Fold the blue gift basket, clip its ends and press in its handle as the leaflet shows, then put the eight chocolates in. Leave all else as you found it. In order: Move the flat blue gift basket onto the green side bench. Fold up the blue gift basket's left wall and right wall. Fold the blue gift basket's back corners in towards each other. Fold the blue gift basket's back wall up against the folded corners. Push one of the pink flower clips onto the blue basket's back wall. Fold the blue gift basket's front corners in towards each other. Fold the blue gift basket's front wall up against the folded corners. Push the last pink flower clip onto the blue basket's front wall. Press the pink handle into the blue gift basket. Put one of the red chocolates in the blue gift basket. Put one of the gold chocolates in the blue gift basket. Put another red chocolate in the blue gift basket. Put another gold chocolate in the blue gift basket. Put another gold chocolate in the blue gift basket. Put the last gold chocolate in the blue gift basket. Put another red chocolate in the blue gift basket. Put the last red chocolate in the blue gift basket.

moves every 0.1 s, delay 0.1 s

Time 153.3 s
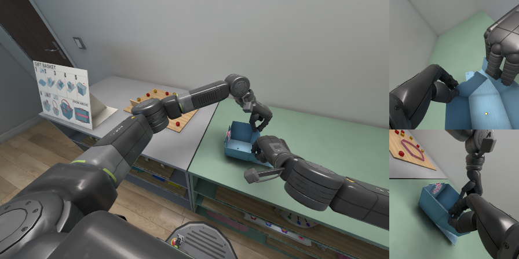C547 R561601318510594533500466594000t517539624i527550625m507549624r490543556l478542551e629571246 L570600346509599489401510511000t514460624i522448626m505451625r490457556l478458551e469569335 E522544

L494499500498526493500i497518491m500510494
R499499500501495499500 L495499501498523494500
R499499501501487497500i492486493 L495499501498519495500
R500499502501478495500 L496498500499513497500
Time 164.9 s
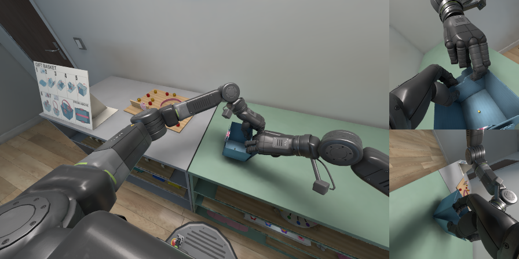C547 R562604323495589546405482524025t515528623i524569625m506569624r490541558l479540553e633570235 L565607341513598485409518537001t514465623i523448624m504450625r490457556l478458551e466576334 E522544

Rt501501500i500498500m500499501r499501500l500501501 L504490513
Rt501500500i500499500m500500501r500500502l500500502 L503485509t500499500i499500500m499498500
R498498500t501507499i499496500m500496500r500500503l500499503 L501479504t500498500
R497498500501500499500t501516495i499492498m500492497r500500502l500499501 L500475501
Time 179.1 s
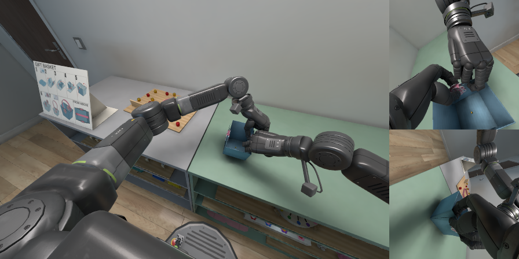C547 R559604325503585553404488525000t516541622i523555624m507554623r490543556l478542551e632571238 L563602336501599486407506536007t515466624i524444625m507443625r490458556l478458551e468570335 E522544

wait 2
Rt500504499i500497499m499496498
Rt499500500i500499500m500499500
Rt500499500i500501500m500501500
Rt500498500i500502500m500502500
Rt500498500i500503500m500502500
Rt500498500i500503500m500503500
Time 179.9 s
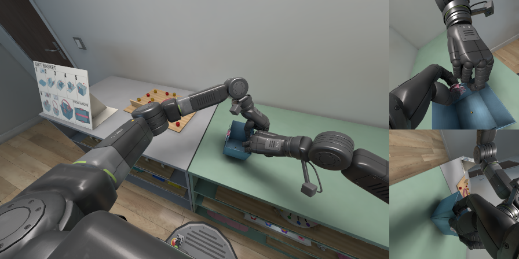C547 R559604325503585553404488525002t516539623i523556624m507556623r490543556l478542551e632571238 L563602336501599486407506536007t515466624i524444625m507443625r490458556l478458551e468571335 E522544

Rt501498500 L498499499
hold
hold
hold
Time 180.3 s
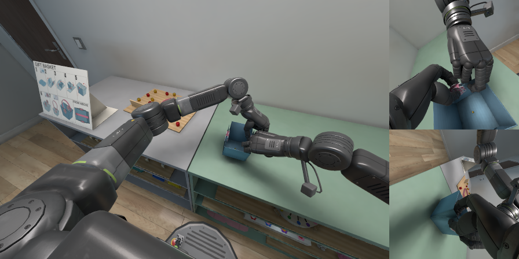C547 R559605325503585553404488525007t517537623i523559624m507559623r490543556l478542551e632571238 L563602336501599486407506536007t515466624i524444626m507443625r490458556l478458551e468571335 E522544

R499497499 L499500500499500500500
R499495499 L499502501496500499500
R499494500 L499504501495500499500
L498505500
L499505500
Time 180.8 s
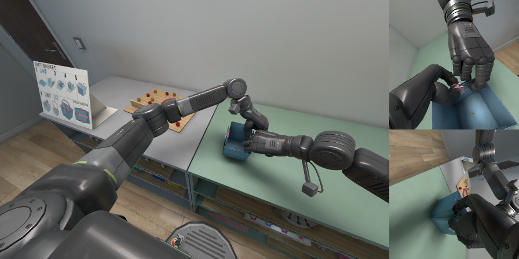C547 R559603325503585553404488525007t517537623i523559624m507559623r490543556l478542551e632570238 L563604336502598482407508536007t515466624i524444626m507443625r490458556l478458551e468572334 E522544

R498499499 L499505499
L499505499
Rt499499500m500501500r500499502l500499501 L499506499
Rt499497501i500502501m500502501r500498503l501498503 L498507499
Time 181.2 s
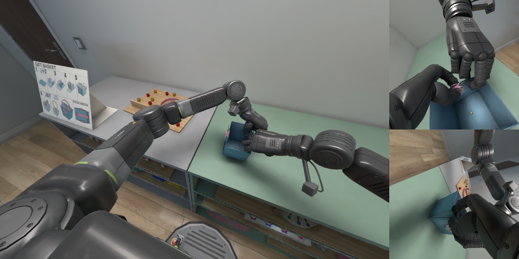C547 R559603325503585553404488525007t517537623i523559624m507559623r490543556l478542551e632570238 L563605336502598482407508536007t515466624i524444625m507443625r490458556l478458551e468573334 E522544

Rt499496502m500503502r500497505l500498506 L498507499
Rt499496501i501503500r500499506l500500504 L498508499
Rt499497501i501502500m500502501r500499504l500499503
Rr500500504l500500502
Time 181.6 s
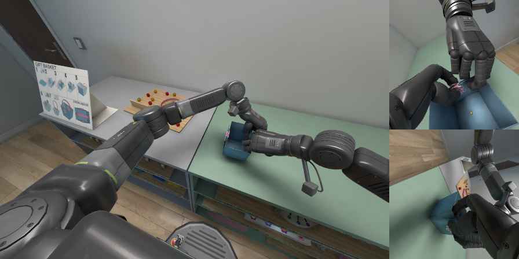C547 R559603325503585553404488525013t515533624i523561625m507561625r490540561l478540556e632570238 L564606337502598482407509535007t516465624i524443625m507443625r490458556l478458551e469574334 E522544

hold
Rl500500502
Rt500498500i500502500m499503500r500500501 L498507499
Rt500497500l501500501 L499504499
Ri500502500l501500501 L499501499t501487496i499508498m499506498
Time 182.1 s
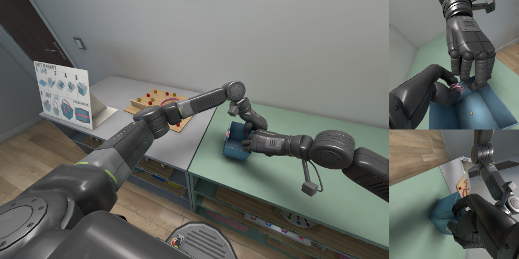C547 R559603325503585553404488525017t515531625i524563625m507563625r490540565l478539559e632570238 L564606337502598482407509535007t516465624i524443626m507443625r490458556l478458551e469574334 E522544

Rm500501500 L499500500t500496499i500503499m500502499
Lt500501500i500499500m500499500
Lt500501500
Lt500501500i499498500m500498500
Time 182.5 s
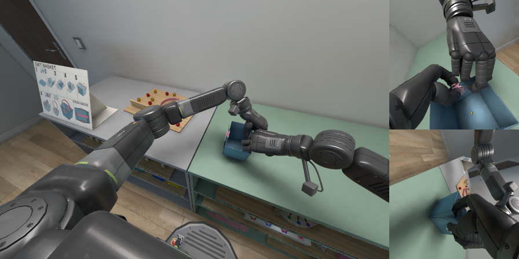C547 R559603325503585553404488525022t515528625i524565625m506565625r490540566l479539560e632570238 L564605336502598482407508536009t516467624i525443626m507442625r490458556l478458551e469573334 E522544

Lt500502500i500498500m500498500
Lt500505500i500493500m500493500r500501501l500501501
R499499499 Lt500509500i500491500m500491500r500503503
Lt499506500r500501506l500502505
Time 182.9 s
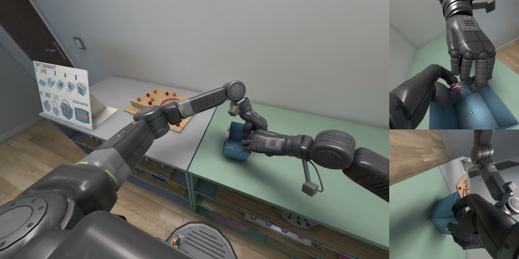C547 R559603325503585553404488525022t515528625i524565625m506565625r490540566l479539560e632570238 L563606336502598482407508536015t516469624i524439626m507439625r490458556l478459551e469574334 E522544

L499499499t499503500r500501505l501501504
Ll501502504
Lr500500502l501501503
R499498499 L499497499r500500502
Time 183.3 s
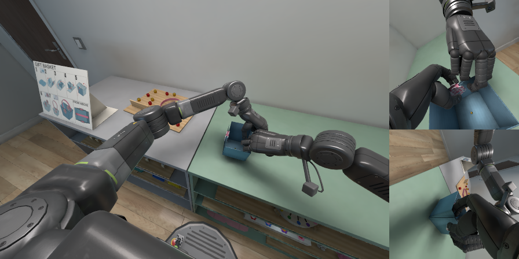C547 R559603325503585553404488525022t515528625i524565625m506565625r490540566l479539560e632570238 L563606336502598482407508536029t515475624i524432626m507432625r490460562l479461556e469574334 E522544

R498492497 L499488500r500500502l500500502
R497485495 L500478502r500500502e502486503
R495474492 L500472503r500500502l500500501e504482503
R495469490 L498472503e503484503
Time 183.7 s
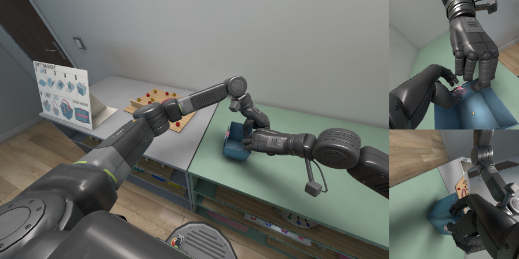C547 R559600323503585553404488525022t515528625i524565625m506565625r490540566l479539560e633569238 L564600337502598482407508536029t515475624i524432626m507432625r490460565l479461559e469571334 E522544

R496476492 L490474506e495488503
L479479508l500499501e486491504
L474480510
R500499504498500500500 L472481510
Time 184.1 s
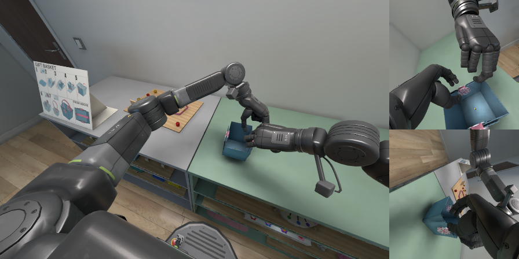C547 R558592321503585553404488525022t515528625i524565625m506565625r490540566l479539560e633566238 L559591340502598482407508535029t515475624i524432626m507432625r490460566l479461559e467566336 E522544

R510498522490502501500 L470484509
R520496543481504501500 L467486507
R524495553476504502500e478486551 L466487507
R523496553475504502500 L468488506499500500500
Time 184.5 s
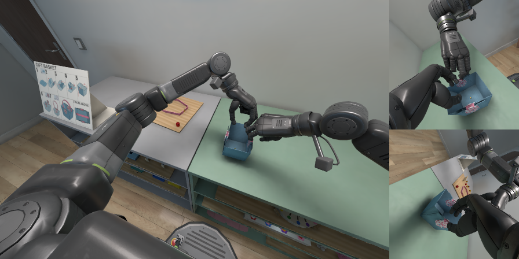C547 R563592332503593537405491530022t515528625i524565625m506565625r490540566l479539560e631564246 L547585344502598482407508536029t515475624i524432626m507432625r490460566l478461560e458564337 E522544

R522496547478504502500 L478491503
R520496541481503501500
R519497536483503501500
R513497524488503501500
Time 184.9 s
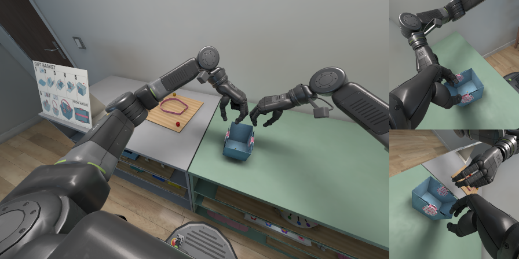C547 R572591349500600508406498535022t515528625i524565625m506565625r490540566l479539560e620559265 L540582345502598481407509535028t515475624i524432626m507432625r490460566l478461560e451564337 E522544

R506499510 L500499499
hold
R501499498501500499500
hold
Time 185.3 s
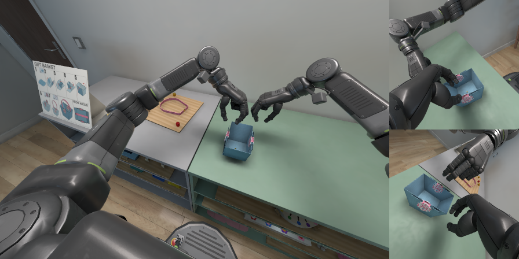C547 R575591353499600500407500537022t515528625i524565625m506565625r490540566l479539560e612556273 L540582345502598481407509535028t515475624i524432626m507432625r490460566l478461560e451564337 E522544

hold
hold
R500500499
hold
